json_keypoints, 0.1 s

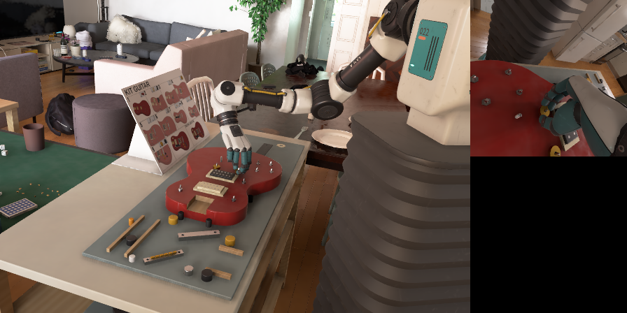R 342 -377 69, 0 0 -100, -35 94 0, 15, tips 15 31 124, 24 62 126, 6 60 125, -10 41 65, -22 39 59. Base. Camera 611 739 604, -20 -90 -40, -98 18 9
{"arm": {"points": [342.1, -377.2, 188.9, 347.8, -393.7, 68.8, 335.6, -360.7, 68.9], "thumb": [14.9, 30.8, 124.1], "index": [23.8, 61.6, 125.5], "middle": [6.4, 60.3, 125.3], "ring": [-9.6, 40.6, 65.2], "little": [-21.5, 39.5, 59.1]}, "base": [0.0, 0.0, 0.000]}

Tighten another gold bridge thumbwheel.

{"arm": {"points": [342.1, -377.9, 188.9, 344.4, -387.5, 68.9, 338.7, -368.1, 69.0], "thumb": [17.1, 47.2, 119.4], "index": [21.9, 52.9, 122.9], "middle": [5.4, 52.5, 121.7], "ring": [-9.6, 40.6, 62.2], "little": [-20.5, 39.5, 56.6]}}
